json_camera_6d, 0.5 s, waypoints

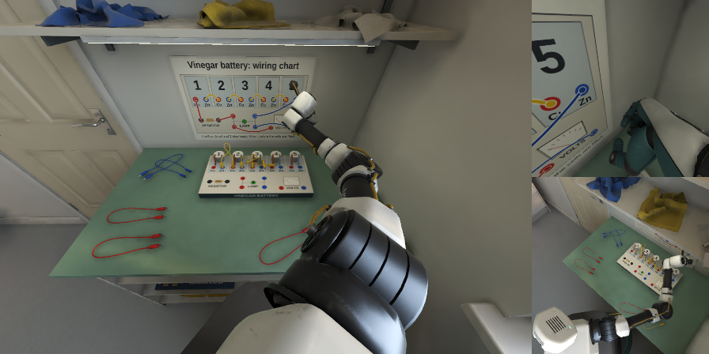R 164 -268 855, -30 22 93, 86 -36 36, 11, tips 17 29 106, 18 66 107, 6 44 74, -10 40 66, -21 39 60. Base. Head -50 45. Camera 1483, 1 -70 -72
{"arm": {"position": [0.164, -0.268, 0.855], "rotation": [-0.409, -0.909, 0.080, 0.863, -0.357, 0.358], "gripper": 0.011, "thumb": [0.017, 0.029, 0.106], "index": [0.018, 0.066, 0.107], "middle": [0.006, 0.044, 0.074], "ring": [-0.010, 0.040, 0.066], "little": [-0.021, 0.039, 0.060]}, "base": [0.000, 0.000, 0.000], "head": [-0.881, 0.785]}

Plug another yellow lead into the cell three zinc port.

{"arm": {"position": [0.119, -0.234, 0.851], "rotation": [-0.757, -0.627, 0.187, 0.600, -0.551, 0.581], "gripper": 0.011, "thumb": [0.017, 0.029, 0.106], "index": [0.018, 0.066, 0.107], "middle": [0.006, 0.044, 0.075], "ring": [-0.010, 0.040, 0.066], "little": [-0.021, 0.039, 0.060]}, "base": [0.000, 0.000, 0.000], "head": [-0.881, 0.785]}
